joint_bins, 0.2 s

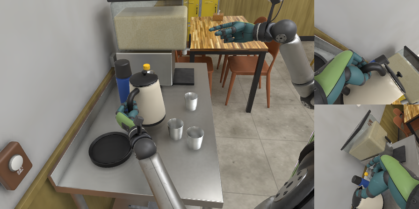R joints 31 39 -2 133 35 -72 115, 548 -225 1265, 64 76 -11, 75 -65 -13, 52, tips 15 1 125, 15 92 126, 6 44 74, -10 40 66, -21 39 60. L joints 16 10 -13 98 22 -16 84, 666 105 1046, 57 -82 8, -82 -58 -3, 0, tips 16 -42 122, 21 -53 124, 6 -44 122, -10 -44 55, -22 -42 51. Camera 85 456 1515, 63 -51 -58, -66 -75 -5

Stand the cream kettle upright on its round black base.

148 120 103 114 131 131 113 101 128 133 128 128 123 128 128 128 128 128 128 128 128 128 128 128 121 139 125 120 129 126 0 128 128 128 128 128 128 128 128 128 128 128 128 128 128 128
